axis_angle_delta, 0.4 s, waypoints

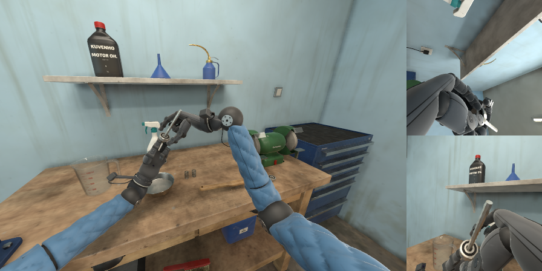R 635 -68 1173, 21 73 -66, 86 19 48, 32, tips 17 13 124, 26 78 125, 6 44 71, -13 41 63. L 641 -43 1150, -33 -38 86, -84 54 -9, 7, tips 17 -35 123, 24 -57 124, 6 -60 124, -14 -43 57. Head -20 19. Camera 177 -32 1324, 89 -32 -33, -34 -94 0

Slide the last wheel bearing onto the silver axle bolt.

right position: 0.3 -0.6 0.0; gripper: 3.2; thumb: 0.0 0.0 0.0; index: 0.0 0.1 0.0; middle: 0.0 0.0 0.3; ring: 0.0 0.0 0.4
left position: 0.0 0.0 0.1; rotation: -0.91 0.39 0.10 0.1; gripper: 0.0; thumb: 0.3 -2.1 -0.8; index: -0.1 1.0 -0.4; middle: 0.0 1.3 -0.5; ring: 0.0 0.1 0.0
